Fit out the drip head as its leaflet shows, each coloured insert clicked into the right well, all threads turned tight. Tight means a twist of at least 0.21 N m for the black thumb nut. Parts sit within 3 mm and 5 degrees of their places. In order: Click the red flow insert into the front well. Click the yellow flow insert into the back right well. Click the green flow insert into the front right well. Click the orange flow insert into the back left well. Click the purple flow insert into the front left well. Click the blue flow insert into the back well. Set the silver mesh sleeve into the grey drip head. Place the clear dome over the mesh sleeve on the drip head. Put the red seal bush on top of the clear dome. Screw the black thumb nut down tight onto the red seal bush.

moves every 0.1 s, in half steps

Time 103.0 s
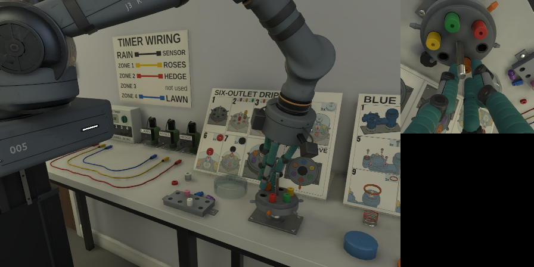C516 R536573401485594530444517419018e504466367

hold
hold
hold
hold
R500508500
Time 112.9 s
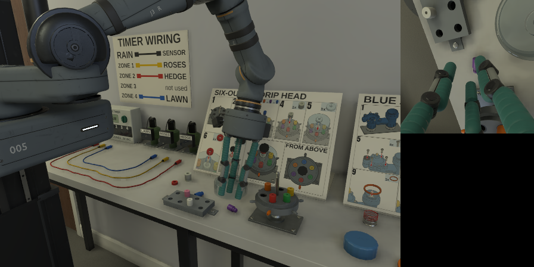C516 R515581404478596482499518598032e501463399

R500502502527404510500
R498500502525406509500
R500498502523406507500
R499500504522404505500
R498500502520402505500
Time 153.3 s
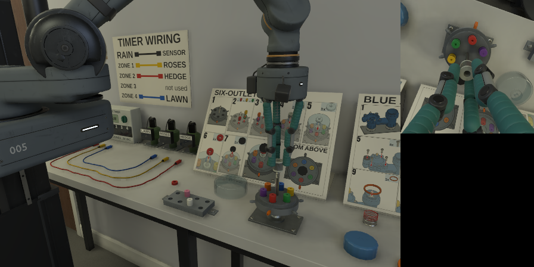C516 R540556392500600500411500454020e497445380

R500510500
R500508500
R500508500
hold
hold
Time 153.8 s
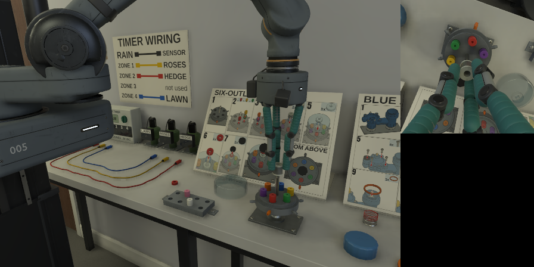C516 R540558392500600500411500454020e497446380

hold
R500516500
R500534500
R500546500
R500546500
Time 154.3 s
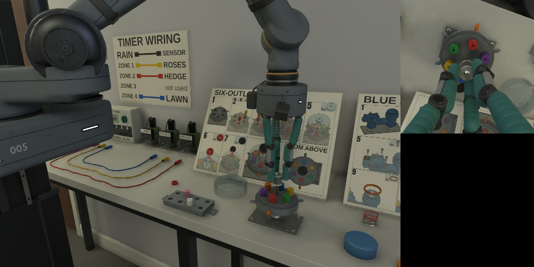C516 R540566393500600500411500454020e500449381

R500536500
R500526500
R500518500
R500514500
R500508500
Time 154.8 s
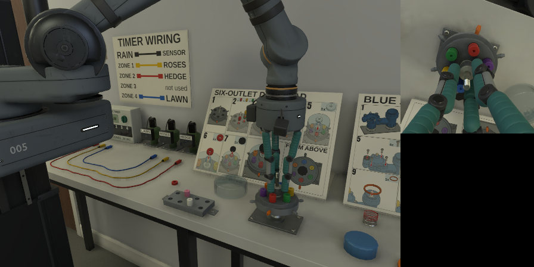C516 R540572393500600500411500454020e503453382

hold
hold
R500502500500500500506
hold
hold
hold
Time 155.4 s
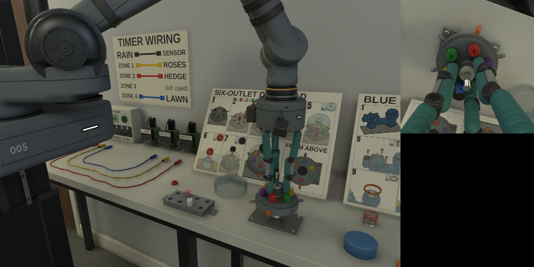C516 R540572393500600500411500454026e503453382

hold
hold
R500482498
R500464500500500500540
R497454506500500500540
R492456515500500500540
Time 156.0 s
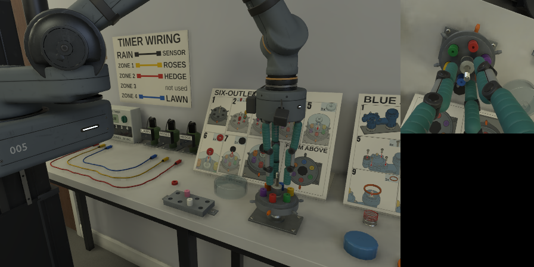C516 R540567393501600500411501454028e500450381

R479476534500500500540
R467504554500500500540
R458528571500500500540
R453538582500498500540
R448540586500498502540
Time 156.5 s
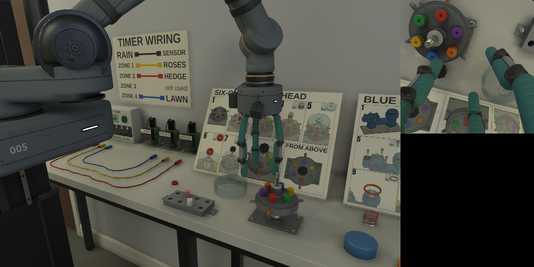C516 R531567408501600500411501454074e497448392

R446540586500500502540
R451540578500500500533
R457538567
R472532547
R482526528
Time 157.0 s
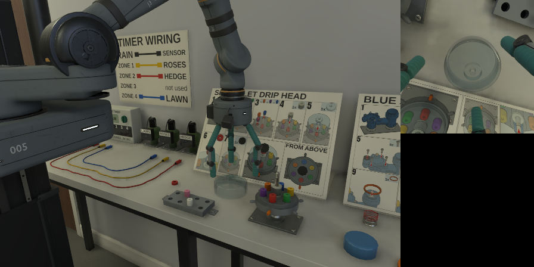C516 R519577427500600499412500453114e494454410

R492516513
hold
hold
hold
R500514500
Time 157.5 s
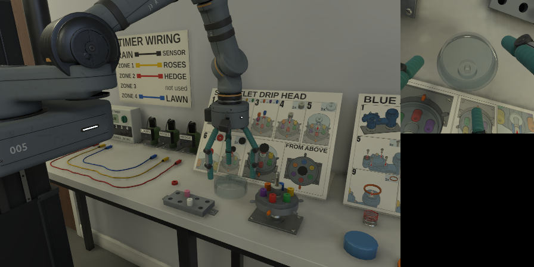C516 R518580429500600500412500453116e494455411

R500530500
R502536502
R500536500
R500534500500500500500
R500528500
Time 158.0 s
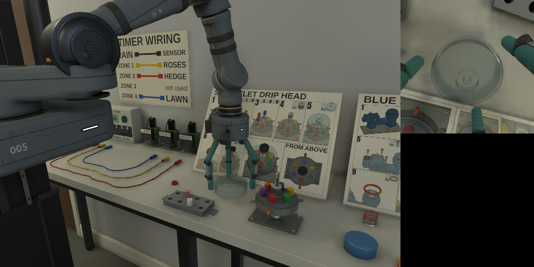C516 R518589429500600500412500453116e497462414

R500516500
hold
hold
R500498500500500500477
hold
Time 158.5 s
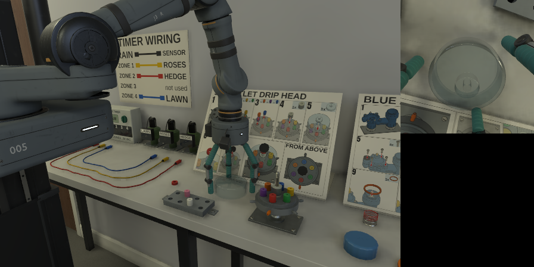C516 R518591429500600500412500453115e498464414

hold
hold
hold
hold
hold
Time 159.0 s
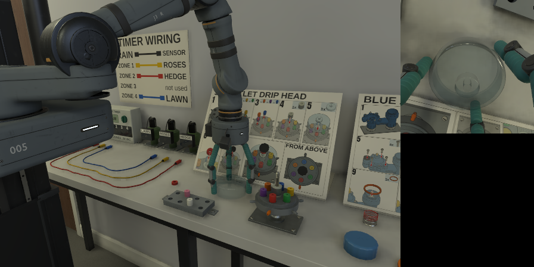C516 R518591430500600500412500453096e498464414

hold
R500480498
R502458498
R500440498
R500430500
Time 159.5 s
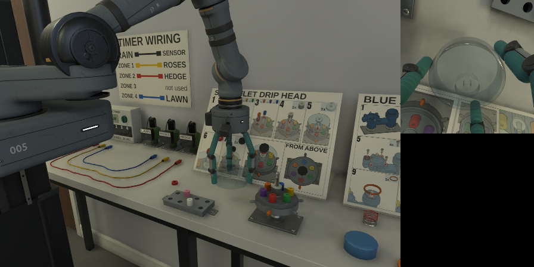C516 R518583429500600500412500453096e495458412

R500426500
R503426496
R510426485
R520426470
R531440448
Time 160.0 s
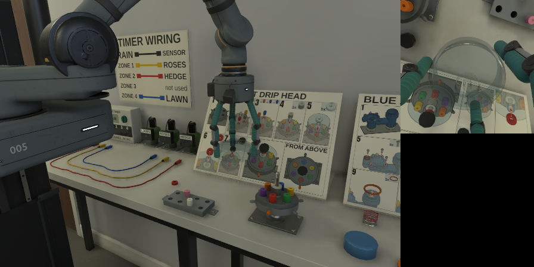C516 R521560425500600500412500453096e488444403

R544458429
R554478412
R559494405
R559502405
R554502414
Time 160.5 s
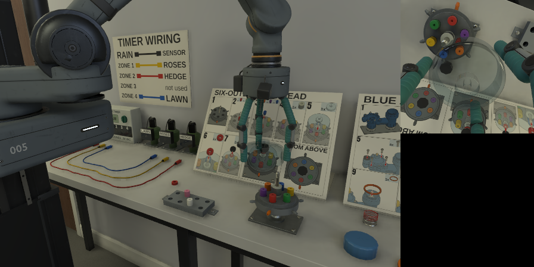C516 R535556400500600500412500453096e494443386

R541500435
R526500457
R513500480
hold
hold
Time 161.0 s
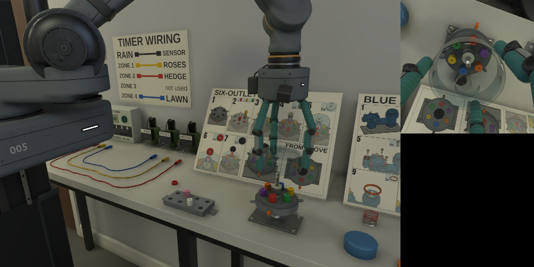C516 R540556392500600500412500453096e497445380

hold
hold
R498510500
R498524502
R498534502
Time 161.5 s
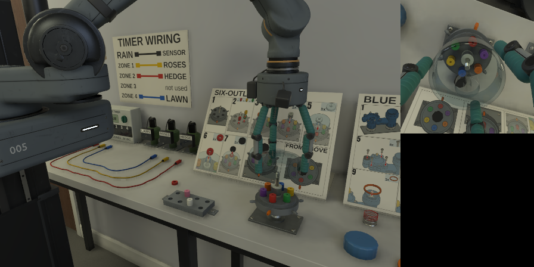C516 R540560393500600500412500453096e498446380

R500538500
R500536498
R500530500
R500520500
R500510500
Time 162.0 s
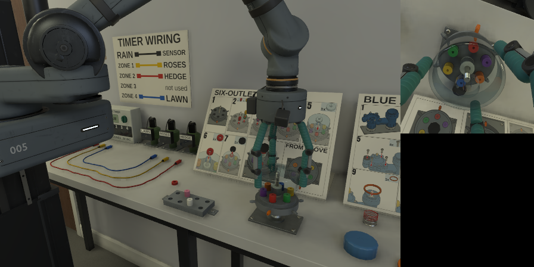C516 R540568393500600500412500453096e501451381

R500508500
R500508500
hold
hold
hold
R500514500
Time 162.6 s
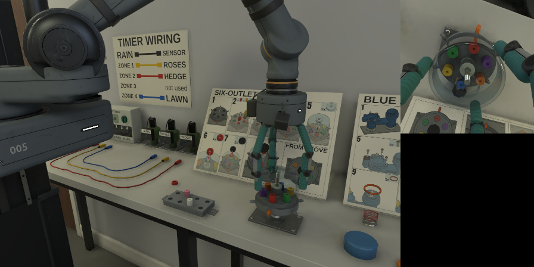C516 R540569393500600500412500453096e502452382

R500528500
R502528500
R500522500
R500516500
R498514500
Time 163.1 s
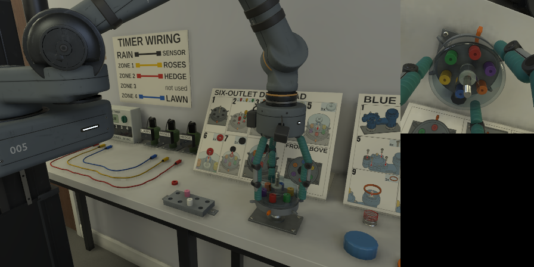C516 R540575393500600500412500453096e505456382

R500508500
hold
hold
R500500500500500500512
hold
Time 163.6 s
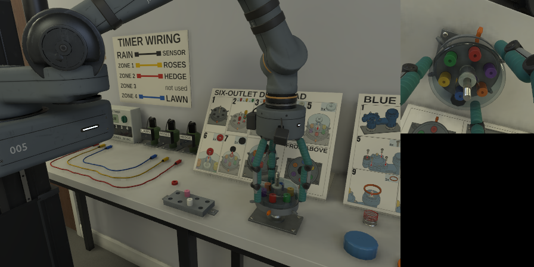C516 R540576392500600500412500453099e505457382

hold
hold
hold
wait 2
R500480500
R500458500
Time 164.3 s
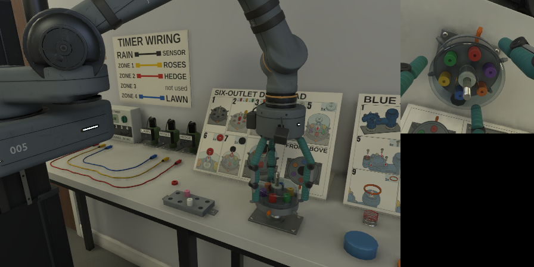C516 R540575393500600500412500453108e504455382

R500442500
R498434502500500500460
R488434511500500500460e469456506
R473444523500500502460
R448464543498500502460
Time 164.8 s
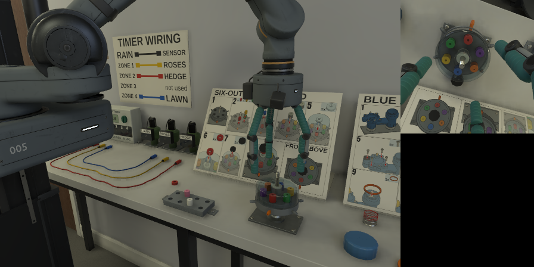C516 R537558395500600500411500453094e496444382

R428486559498500500460
R414498567500500500460
R410500571500500502460
R410500571500500502464
R412500571
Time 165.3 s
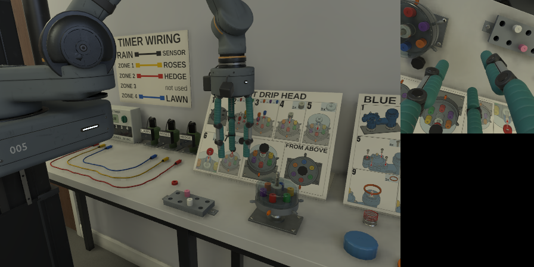C516 R517556411501600499411500453053e483437394

R412500571
R410500573
R410500573
R412500571
R414500571
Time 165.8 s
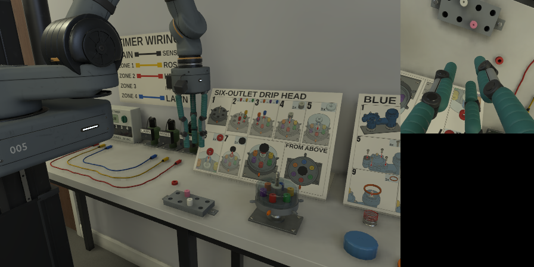C516 R490556433501600499412500453031e470434408

R421504566
R437524550
R460542531
R482552514
R496554503
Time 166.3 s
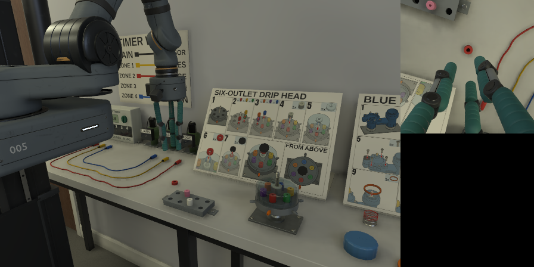C516 R476563444501600499412500453031e464438422

R500554500
R500554500
R500554500
R500552500
R500546500
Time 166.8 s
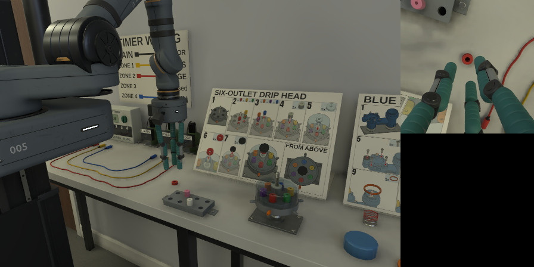C516 R476579445500600499412500453031e469449432

R500538500
R500522500
hold
hold
hold
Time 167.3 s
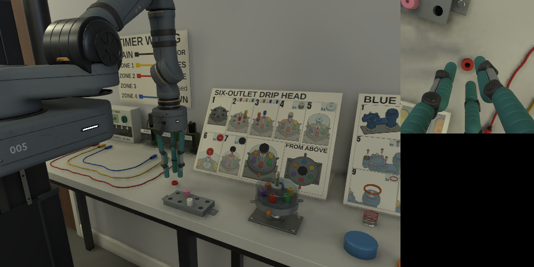C516 R476585445500600500412500453031e471453435

hold
R502514500
R502530502
R500534502
R500530500
